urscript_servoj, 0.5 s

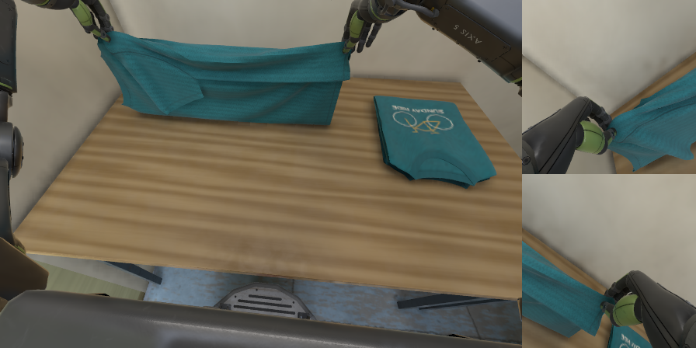R joints 98 32 -80 83 -124 72 -128, 656 -147 260, 24 0 -97, 97 1 24, 0, tips 21 45 122, 23 60 128, 5 48 123, -12 47 122, -27 49 109. L joints 77 47 -31 61 55 -76 -3, 655 460 260, 22 0 -98, -98 0 -22, 0, tips 18 -46 121, 20 -61 126, 5 -58 125, -13 -51 122, -28 -54 109. Torso joints 346. Base. Head 6 54. Camera 96 8 504, 58 6 -82, 10 -100 0
servoj([1.7149, 0.5670, -1.3929, 1.4464, -2.1657, 1.2633, -2.2357]) # right
rq_move(255) # right
set_thumb([0.021, 0.045, 0.122]) # right
set_index([0.023, 0.060, 0.128]) # right
set_middle([0.005, 0.048, 0.123]) # right
set_ring([-0.012, 0.047, 0.122]) # right
set_little([-0.027, 0.049, 0.109]) # right
servoj([1.3432, 0.8171, -0.5426, 1.0626, 0.9513, -1.3198, -0.0507]) # left
rq_move(255) # left
set_thumb([0.018, -0.046, 0.121]) # left
set_index([0.020, -0.061, 0.126]) # left
set_middle([0.005, -0.058, 0.125]) # left
set_ring([-0.013, -0.051, 0.122]) # left
set_little([-0.028, -0.054, 0.109]) # left
set_torso([0.346])
set_base([0.000, 0.000, 0.0000])
set_head([0.0981, 0.9501])

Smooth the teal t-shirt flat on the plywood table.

servoj([1.7084, 0.5893, -1.3953, 1.4965, -2.1748, 1.2740, -2.2082]) # right
set_thumb([0.021, 0.080, 0.100]) # right
set_index([0.019, 0.029, 0.113]) # right
set_middle([0.005, 0.041, 0.119]) # right
set_ring([-0.012, 0.048, 0.122]) # right
servoj([1.3039, 0.8454, -0.5300, 1.1208, 0.9624, -1.3236, -0.0268]) # left
set_thumb([0.021, -0.076, 0.102]) # left
set_index([0.020, -0.034, 0.114]) # left
set_middle([0.004, -0.045, 0.119]) # left
set_ring([-0.013, -0.052, 0.122]) # left
set_little([-0.027, -0.053, 0.109]) # left
